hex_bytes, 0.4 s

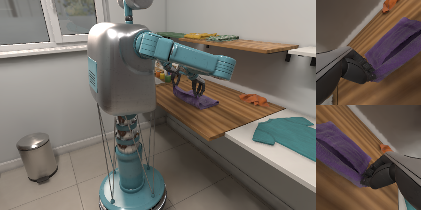R 233 449 1130, -3 100 -2, 87 3 50, 0, tips 16 37 125, 22 50 126, 5 50 125. L 114 448 1332, -3 100 -2, -87 -4 -50, 0, tips 16 -37 125, 22 -52 126, 7 -50 125. Base. Camera 1328, -1 41 91, 100 2 0

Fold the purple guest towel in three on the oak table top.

8019B47508CD7FE7FEFFF80080080080080080080080080080164F7537347FE7FFFFF800800800800800800800800800800800800
